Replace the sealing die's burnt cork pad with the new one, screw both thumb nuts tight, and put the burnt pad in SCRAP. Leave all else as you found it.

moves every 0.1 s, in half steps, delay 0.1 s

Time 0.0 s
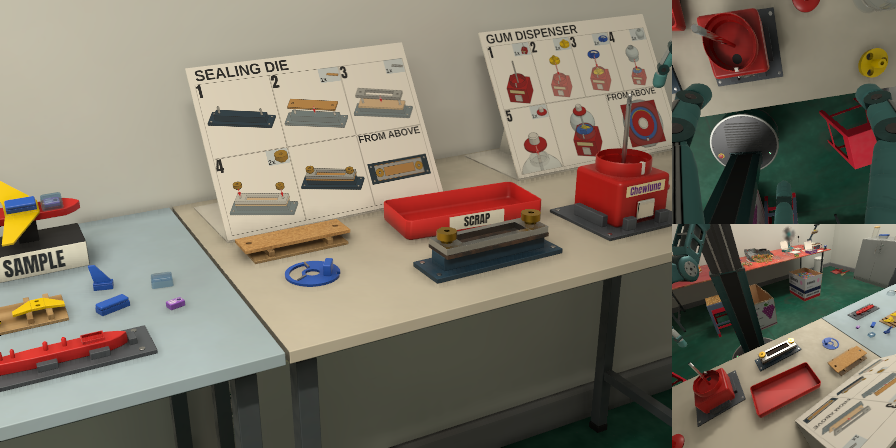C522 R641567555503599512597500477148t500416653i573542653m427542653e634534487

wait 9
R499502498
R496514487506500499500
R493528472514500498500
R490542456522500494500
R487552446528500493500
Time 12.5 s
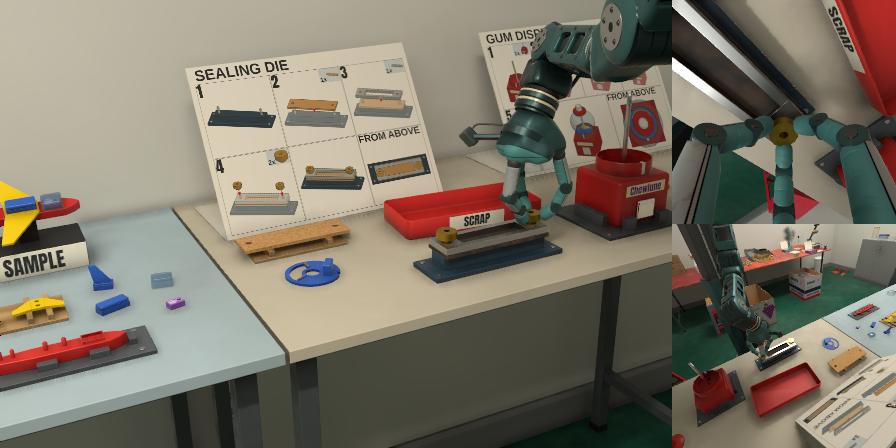C522 R570612541507599509567489573023t500480651i517510652m484509652e586534486

R501498497497390499500
R501498497500388500500
R501498497500388500500
R502498499500390500500
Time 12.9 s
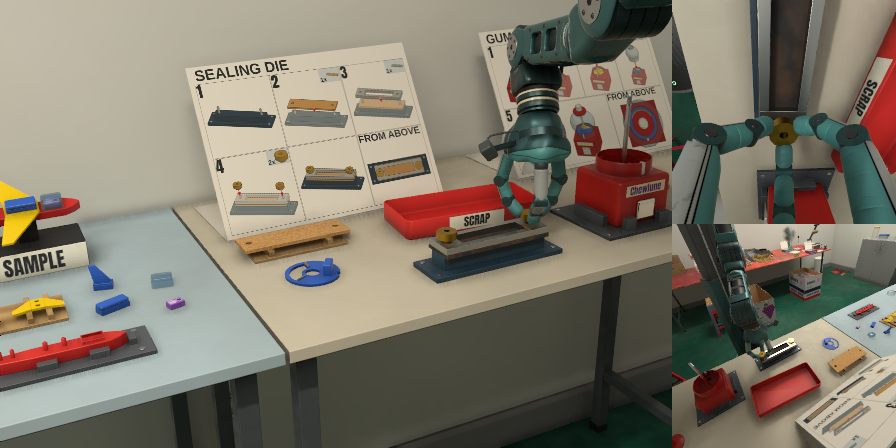C522 R570612541499599511492489599023t500480651i517510652m483510652e581529492

R502498499502390499500
R500498500502388499500
R500498500502388499500
R500498500502390499500
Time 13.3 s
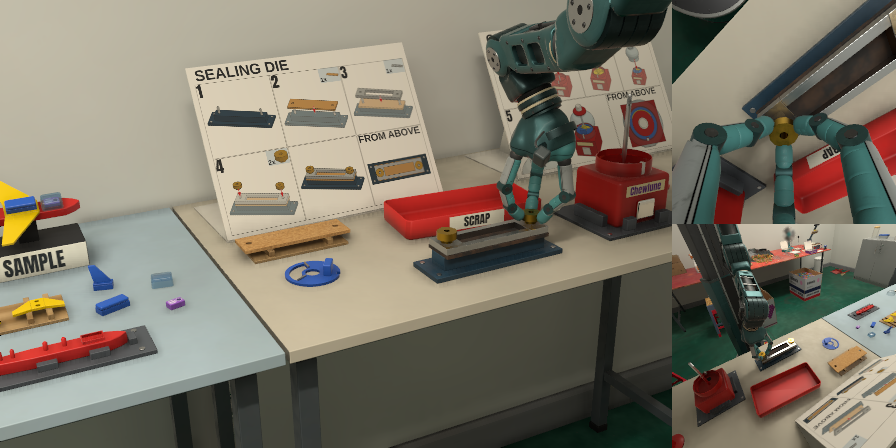C522 R570612541491599506422489562023t500480651i517510652m483510652e578531488

R500498500502390499500
R500498500503388501500
R500498500503388501500
R500498500503388501500
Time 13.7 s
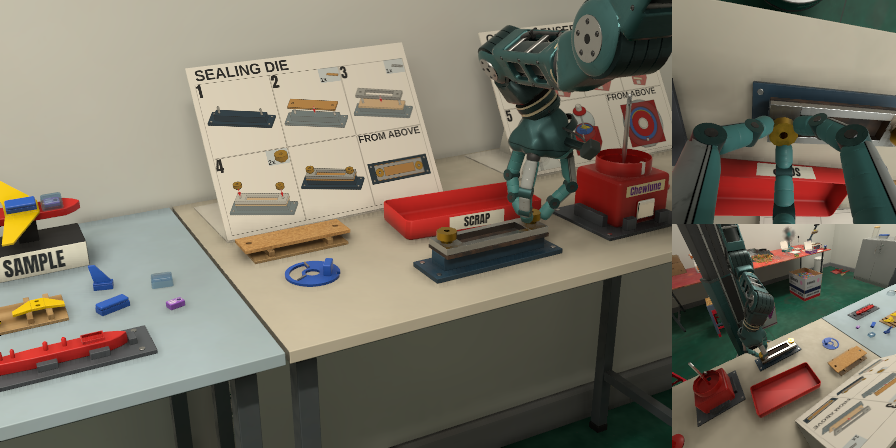C522 R570612541489599497402489486023t500480651i517510652m483510652e578538479

R500498500503388501500
R500498500504388503500
R500498500504392503500
R500498500504410503500
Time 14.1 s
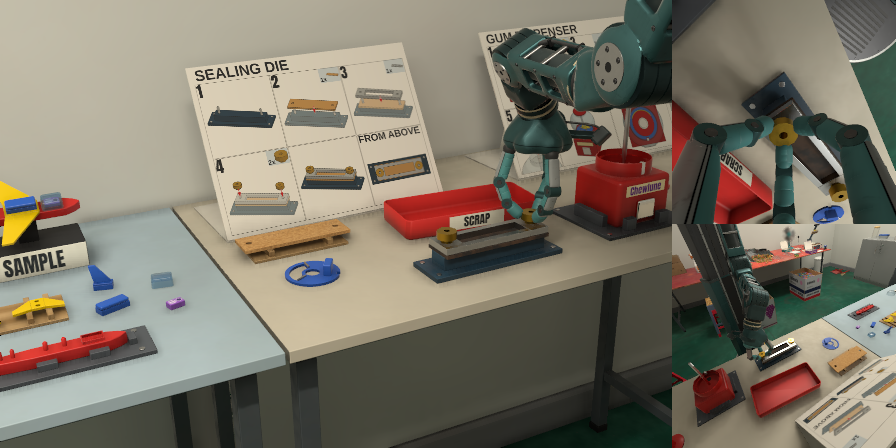C522 R570612541495599490443489419023t500480651i517510652m483510652e582544470

R500498500504436503500
R500498500501466502500
R500498500501488502500
hold
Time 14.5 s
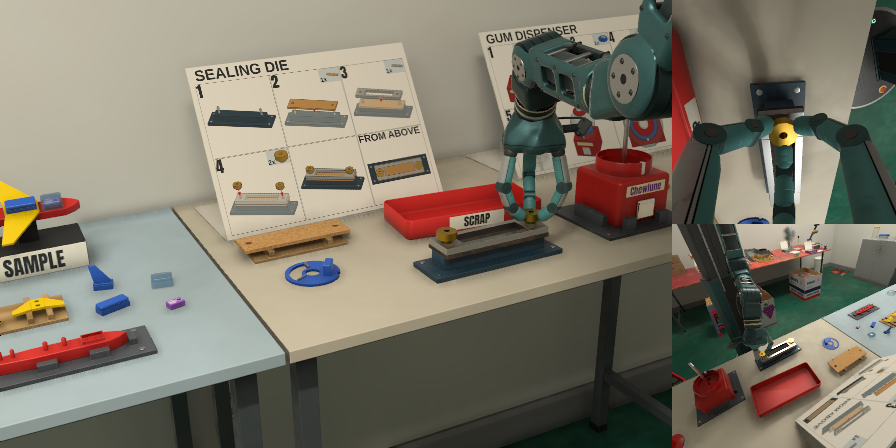C522 R570612541500599489489489401023t500480651i517510652m483510652e584546466

hold
R500498500501504502500t500511495i485491492m515492492
R500498500501508502500t500501500i499500500m501500500
R500498500500518500500t500499500i501500500m499500500
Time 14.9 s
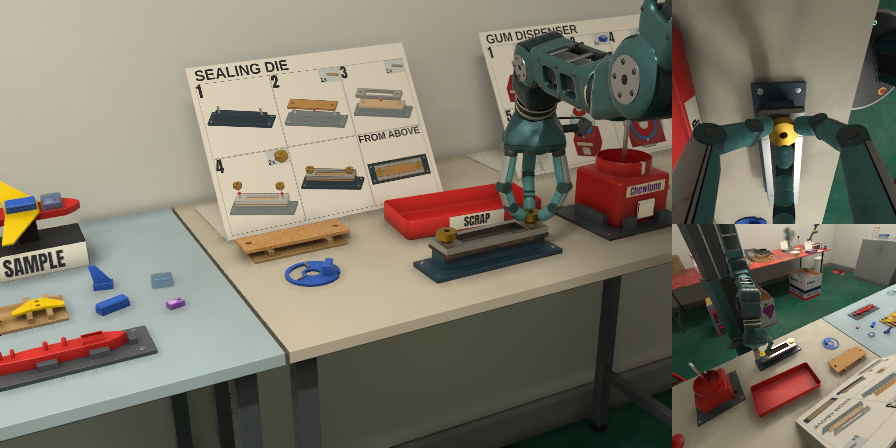C522 R570612541499599489489489401023t500479651i517510652m483510652e585546466

R500498500500534500500t500499500i501501500m499501500
R500500500500564500500t500499499i501501499m499501499
R502500499500594500500t500498499i502501499m499501499
R500500500500606500500t500494500i506503500m495503500
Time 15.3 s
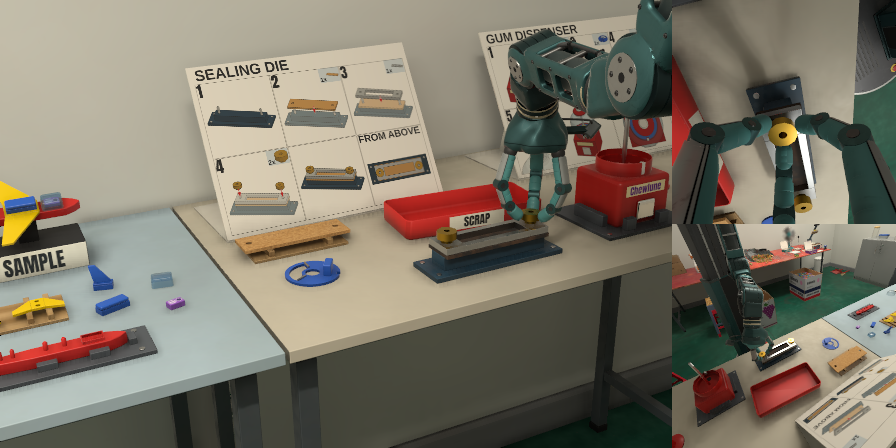C522 R570612541496599490462489408028t500477652i519511652m481511652e583545467

R500500500500610500500m494503500
R500498500500610500500t500497501
R500498500500610500500m498501500
R498500501500610500500
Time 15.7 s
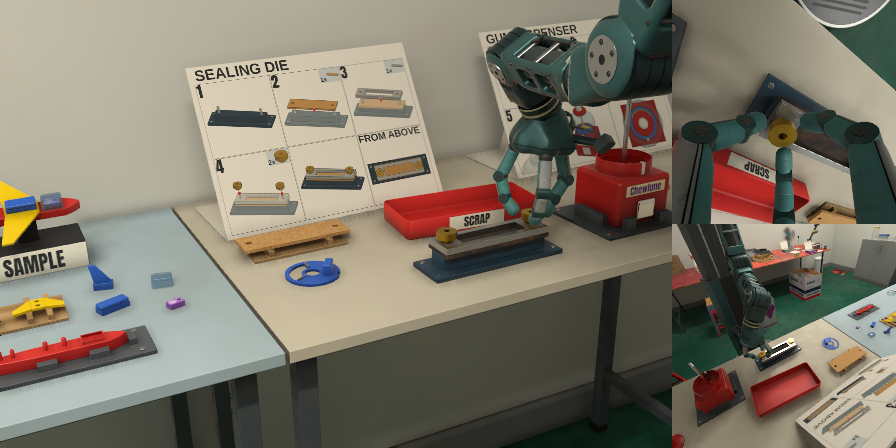C522 R570612541490599496408489463040t500471652i524514652m476514652e580541474

R500500500498610501500
R500498500498610501500
R500498500497610499500
R500500500499610498500
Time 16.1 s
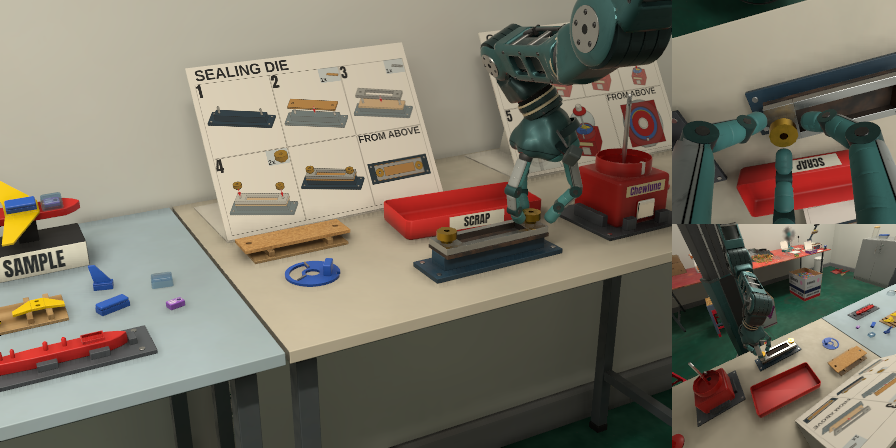C522 R570612541490599505410488542040t500472652i525514652m475514652e578534484

R500500500500610500500
R499500498500610500500
R500498500498608501500
R498498501501608502500
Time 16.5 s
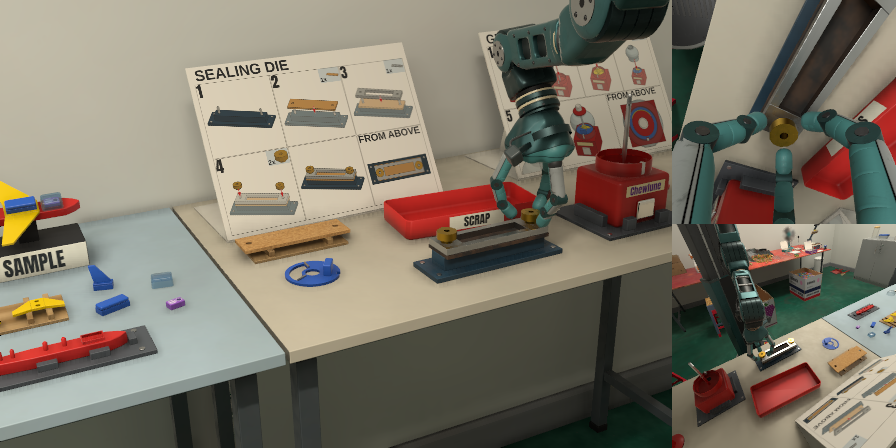C522 R569612541497599511469489594040t500472652i525514652m475514652e579529491

R501500502501610502500
R500500500500610500500
R500500500500610500500
R500500500501610502500
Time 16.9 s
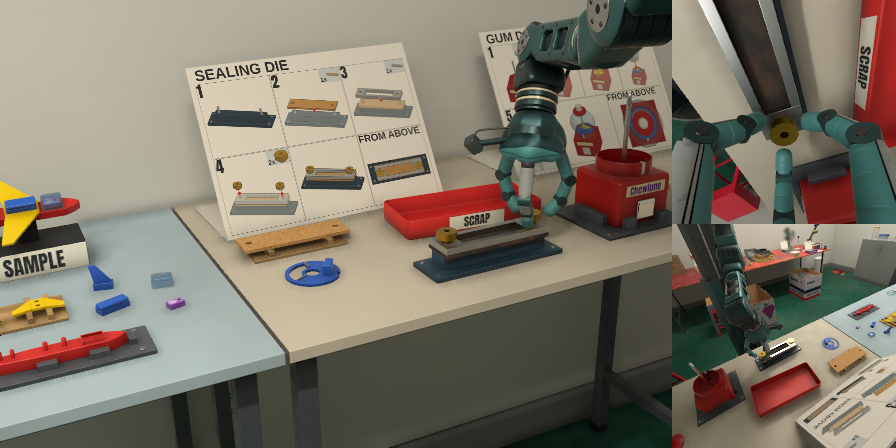C522 R569612541506599510547489588040t500472652i525514652m475514652e584532489

R500500500501610502500
R500500500500608500500
R500502500500608500500
R500502500500610500500
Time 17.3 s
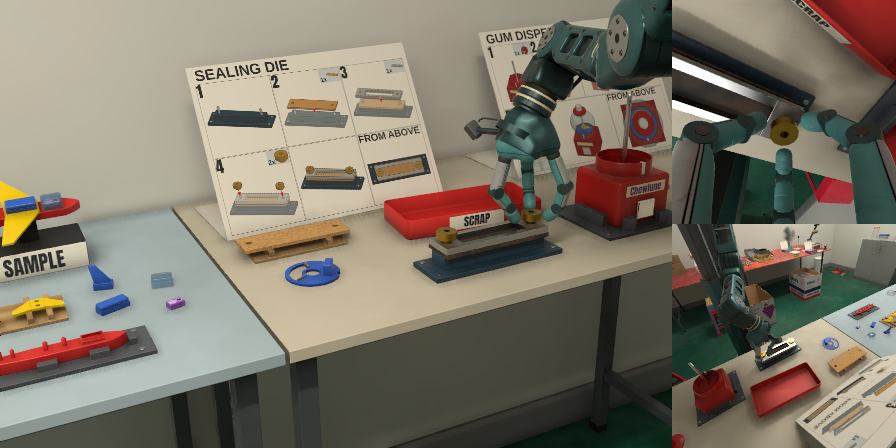C522 R569611541511599502596489526040t500472652i525514652m475514652e588539480

R500500500502610499500
R500500500502610499500
R500500500503606501500
R500500500503586501500
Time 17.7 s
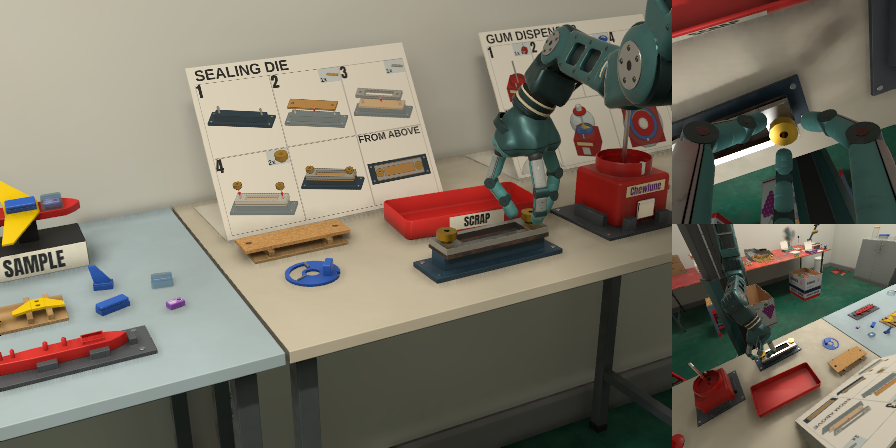C522 R570612541510599494585489448040t500472652i525514652m475514652e588544471

R500500500500564500500
R500500500500536500500
hold
hold
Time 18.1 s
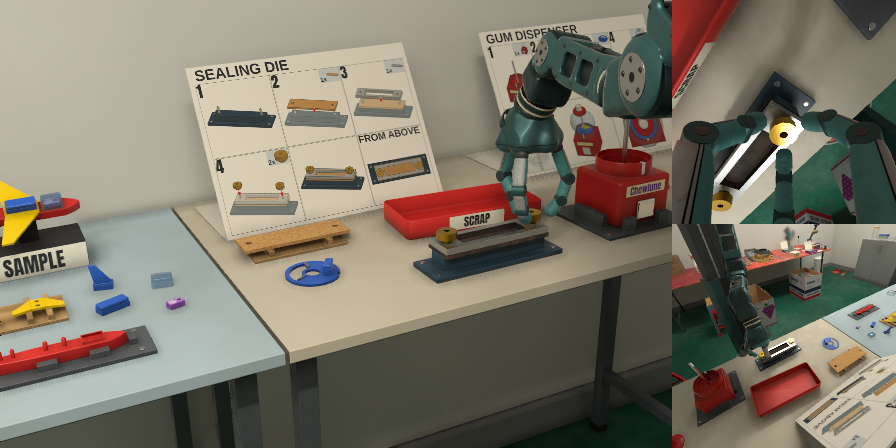C522 R569611541505599491550490414040t500472652i525514652m475514652e587546467

hold
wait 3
R501500497
hold
hold
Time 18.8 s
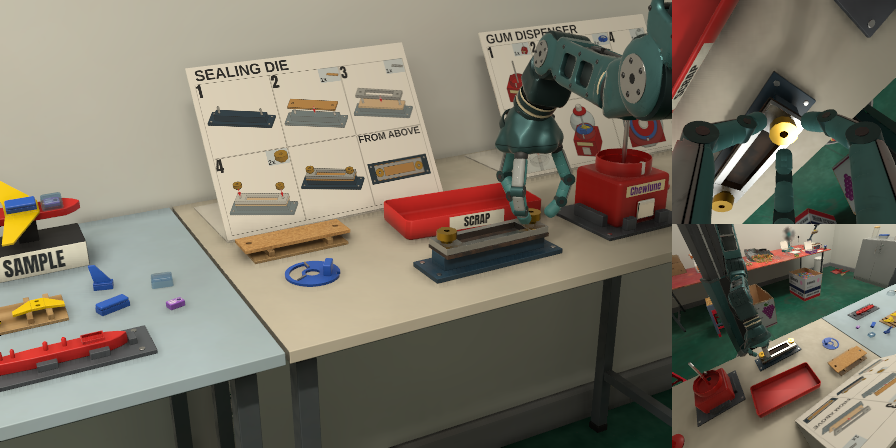C522 R569612541505599491550490414040t500472652i525514652m475514652e587546466

hold
Rt500505500i496498500m503498500
hold
R498500501500498500500t500505500i496498500m503498500
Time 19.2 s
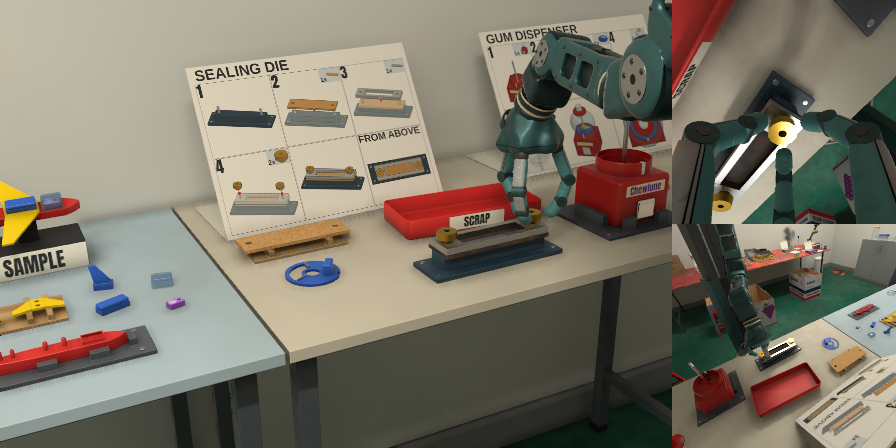C522 R570612541505599491550490414037t500474652i523513652m476514652e587546466

Rt500505500i496498500m503498500
R500500500500498500500t500499500i496498500m503498500
R502500499500494500500t500499500i496498500m503498500
R501500497500488500500i499500500m503498501
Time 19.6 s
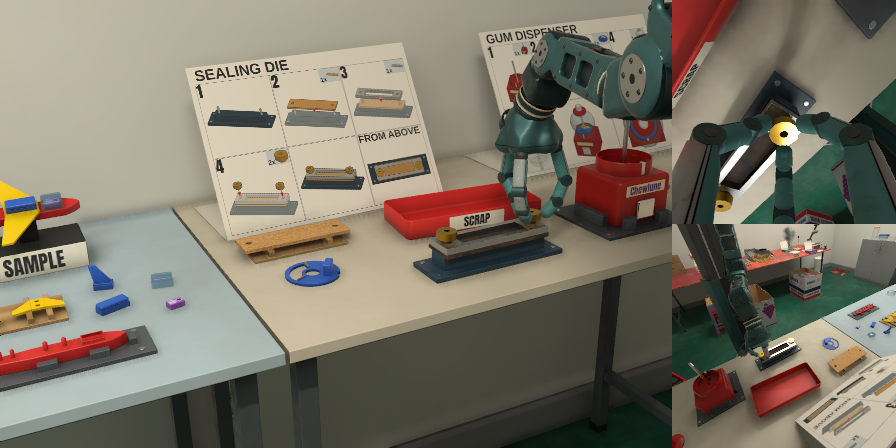C522 R569612541505599491552490415029t500476653i519511653m480512652e587546466

R499500498500474500500m503498501
R497500499499442498500m504498500
R499500498499408498500m505497500
R500500500498392501500m505497500
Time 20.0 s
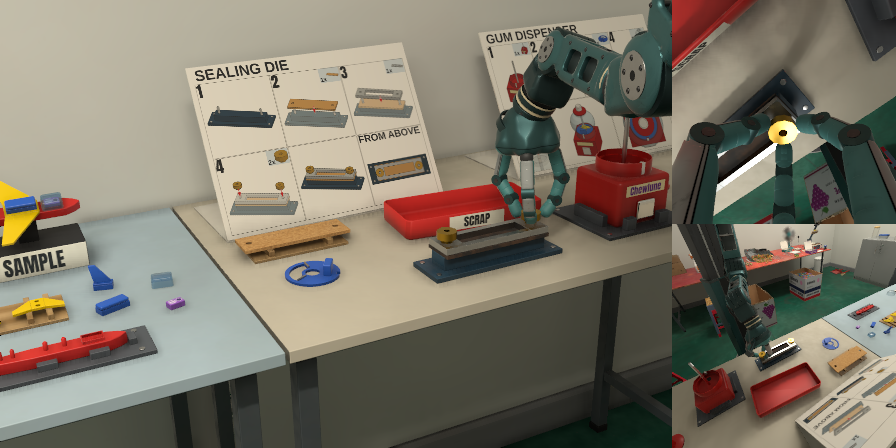C522 R569612540509599493575489435028t500475653i520511653m483510653e587546468

R499500503499390503500i498499499m501499499
R499500503501388502500t500508497i490494496m509495495
R501498502500388500500t500514494i482489490m517490489
R500498500500390500500t500518492i477486487m522487486
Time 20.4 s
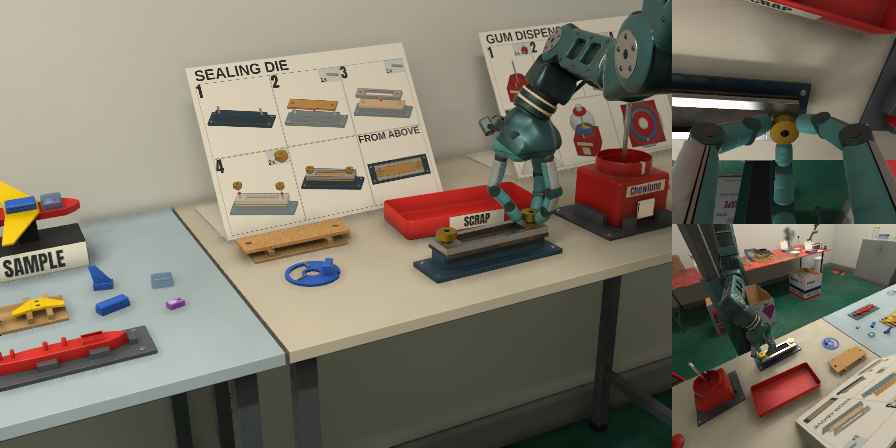C522 R570612540511599502599489511025t500478652i519511653m484509653e588541476

R498498501498388501500t500516493i477487487
R498496501498388501500
R497496499499388498500
R497496499499390498500
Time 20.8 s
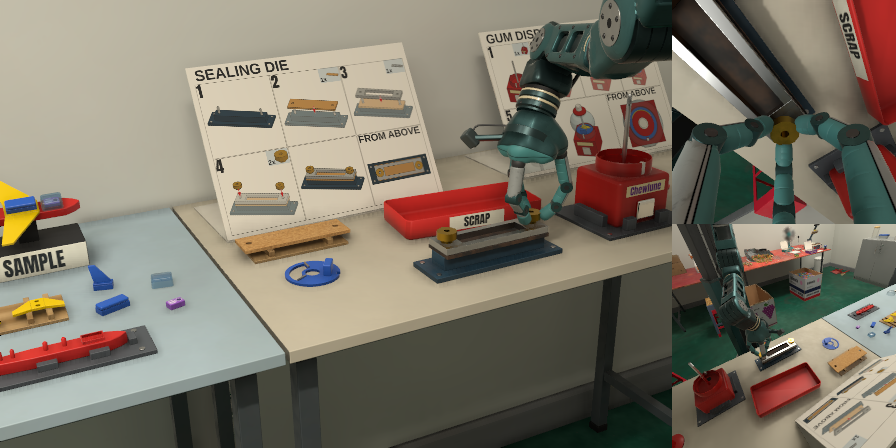C522 R570612541506599509560489580023t500479652i519511652m485509652e586534486

R497496499499388498500
R497496499499388498500
R496496497499388498500
R498496496500388500500
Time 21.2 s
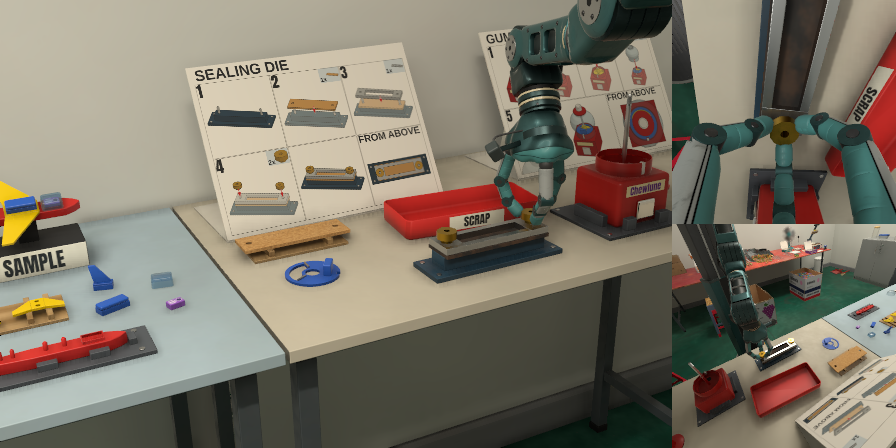C522 R570612541498599511483489598023t500479652i518511652m485509652e581529492

R498498496502388499500
R498498496501388497500
R498496496501388497500
R498498496501388497500
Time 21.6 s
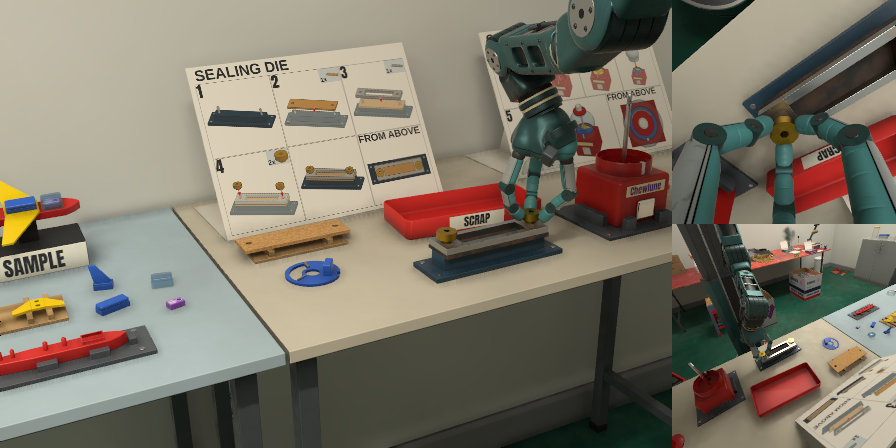C522 R570612541490599506417489554023t500479652i518510652m485509653e578531488

R500498496502388499500i478489487m522488486
R500498496502388499500i478489487m523488486
R500498496502388499500i478489487m523488486
R500498496502388499500i478489487m523488486
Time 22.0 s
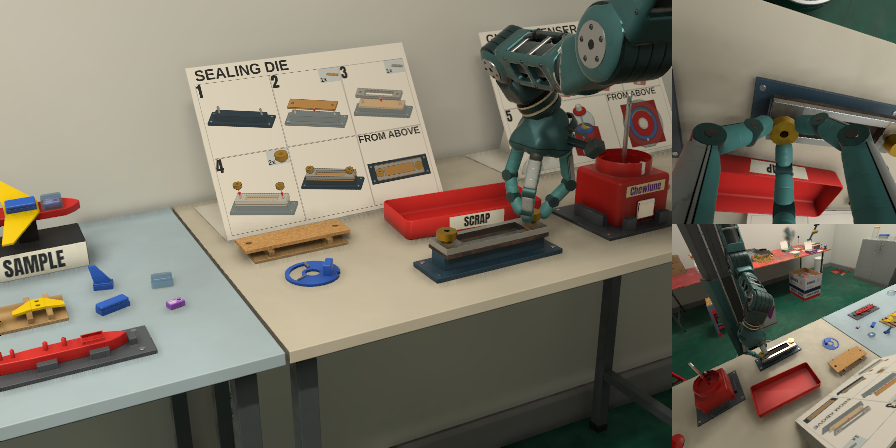C522 R569612541489599497404488476023t500479652i518510652m485509652e578539478

R500498496502388499500i478489488m523488486
R500498496502388499500i478489488m523488486
R503498496503392501500i478489487m522488486
R503496496503410501500i478489487m522488486
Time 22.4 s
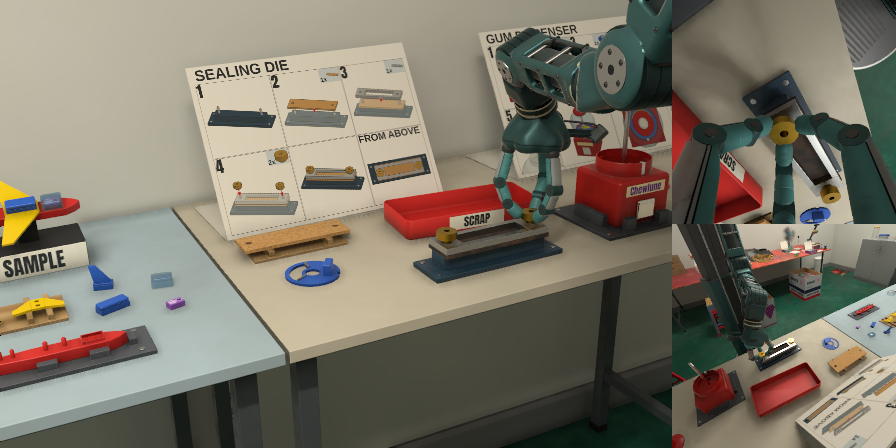C522 R569612541495599489452488413023t500479652i518510652m485509652e582544470

R504496498503436501500i478489487m522488486
R504498498503464501500i478489488m522488486
Ri477489487m522488486
Ri477489487m522488486
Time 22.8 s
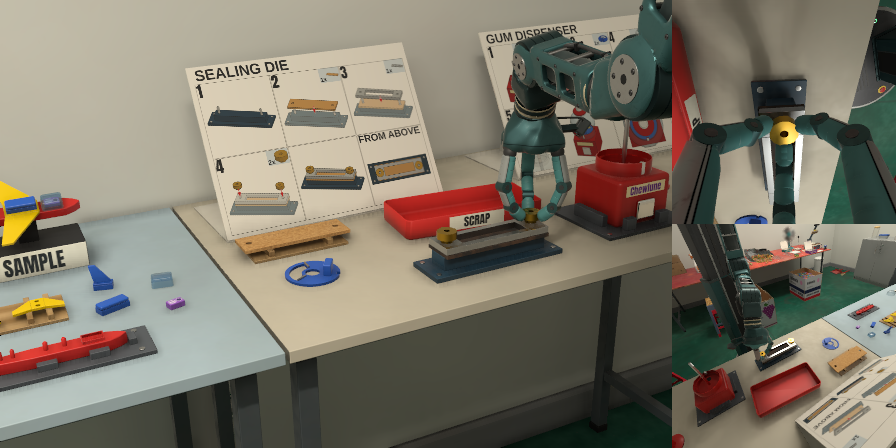C522 R569612541499599489490489401023t500479652i518510652m485509652e584546466

Ri477490487m522488486
R502500499500500500500i477490487m522488486
Ri477490487m522488486
R502498499i477490487m522488486
Ri477490487m522488486
Rt500513494i480491490m519490489
R502498499500504500500t500506498i491496496m508495496
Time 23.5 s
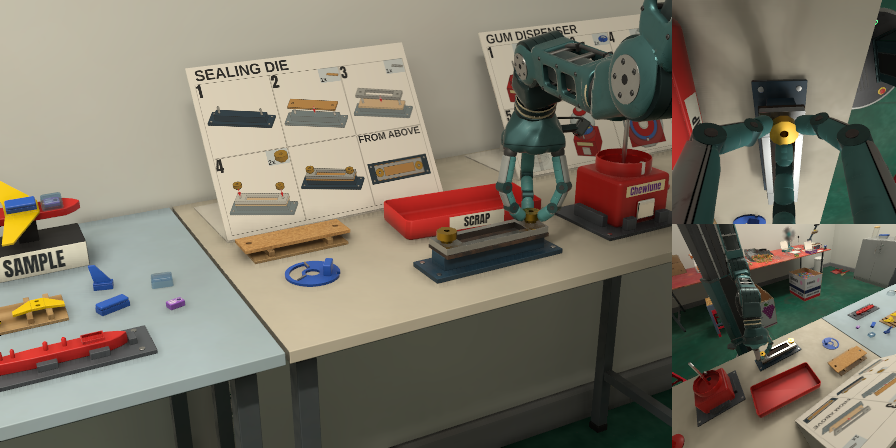C522 R569612541498599489491489401023t500479652i518510652m485509652e585546466

R504498500500508500500t500499500i501500500m499500500
R504498500502518499500t500499500
R504498500501530497500t500498500i501501500m499501500
R502498499500558500500t500498500i502501500m499500500
